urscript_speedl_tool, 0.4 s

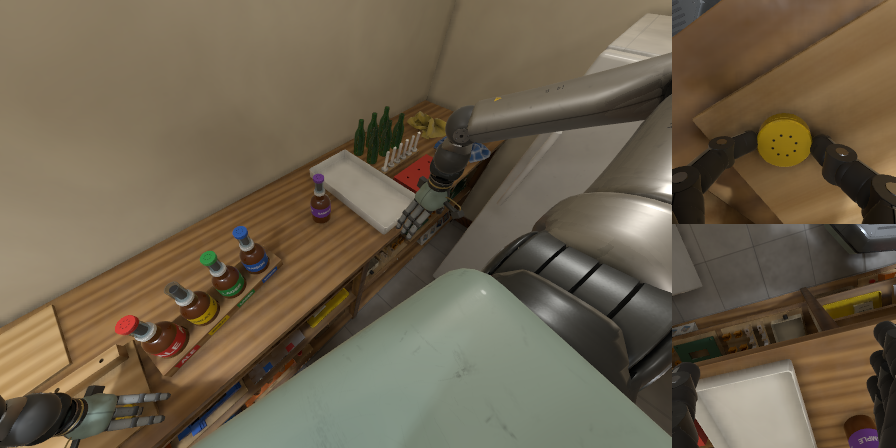R 268 559 448, 1 100 0, -85 1 -52, 126, tips 0 -75 145, 23 74 147, 0 74 147, -23 74 147. L -542 766 -22, 0 100 0, -99 0 -13, 37, tips 0 29 145, 23 -102 129, 0 -26 146, -23 -102 129. Base. Camera 1656, 0 79 61, 100 0 0

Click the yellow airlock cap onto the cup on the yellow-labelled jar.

speedl(in_tool([0.000, 0.000, 0.000, 0.00, 0.00, 0.00]), a=5) # right
rq_move(0) # right
set_thumb([0.000, 0.000, 0.000]) # right
set_index([0.000, 0.000, 0.000]) # right
set_middle([0.000, 0.000, 0.000]) # right
set_ring([0.000, 0.000, 0.000]) # right
speedl(in_tool([-0.001, -0.003, -0.021, 0.00, 0.00, 0.00]), a=5) # left
rq_move(216) # left
set_thumb([0.000, -0.074, -0.050]) # left
set_index([0.000, 0.018, 0.015]) # left
set_middle([0.000, 0.092, -0.091]) # left
set_ring([0.000, 0.018, 0.015]) # left
set_base([0.000, 0.000, 0.000])
